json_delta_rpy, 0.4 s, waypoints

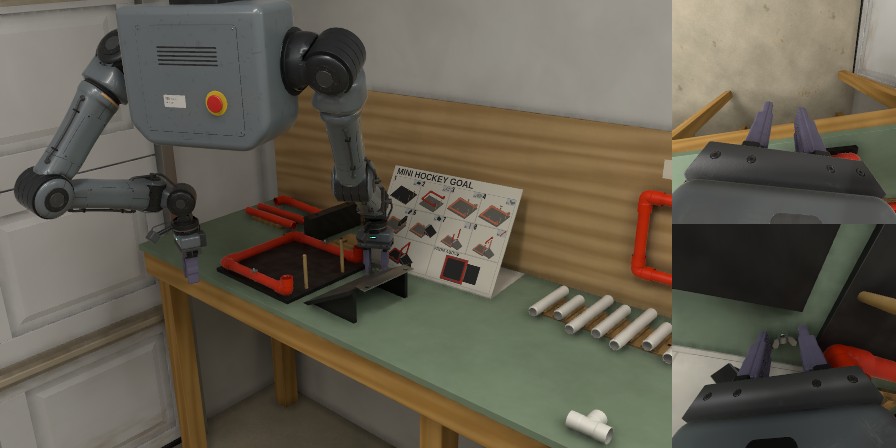R 528 -142 13, 1 0 -100, -9 100 0, 40. L 147 227 108, 0 0 -100, 68 73 0, 32. Base. Camera -1235 -798 873, 85 38 -36, 39 -92 -4

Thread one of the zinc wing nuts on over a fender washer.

{"right": {"position": {"x": 0.1, "y": 0.0, "z": 0.1}, "grip": 0.33}, "left": {"position": {"x": 0.0, "y": 0.0, "z": -0.2}}, "base": {"forward": 0.1, "left": 0.0, "turn_left": 0.0}}
